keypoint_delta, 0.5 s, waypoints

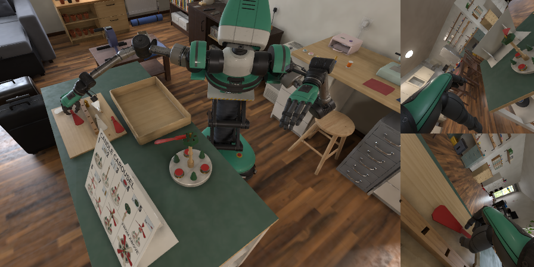R -676 802 866, -31 94 16, -72 -12 -68, 10, tips 15 29 125, 15 65 125, 6 43 74, -10 40 66, -21 39 59. L 330 525 537, -9 90 -42, 70 35 62, 96, tips 15 12 123, 21 -106 124, 4 -106 125, -13 -107 122, -28 -104 102. Base. Camera 834, 2 74 67, 100 -2 0

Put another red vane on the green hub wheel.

R500500500493499493507501507t500508500i501493501m500500500r500500500l501500499 L500500500i500500500m500500500 B500500500
